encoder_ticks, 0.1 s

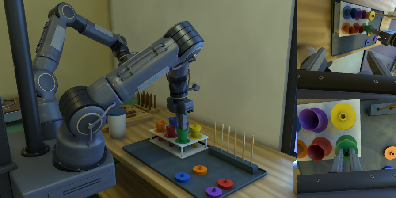R joints 7 55 34 91 -62 58 56, 530 -80 923, 12 0 -99, 0 -100 0, 12. L joints 17 33 2 80 19 73 -22, 519 231 1059, 1 -65 -76, 0 -76 65, 91. Torso joints 573. Base. Camera -244 -947 1380, 55 78 -28, 81 -58 -4
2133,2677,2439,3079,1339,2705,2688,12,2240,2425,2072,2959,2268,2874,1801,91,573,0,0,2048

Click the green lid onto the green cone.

2134,2707,2447,3027,1381,2756,2640,0,2240,2425,2072,2959,2268,2874,1801,91,573,0,0,2048
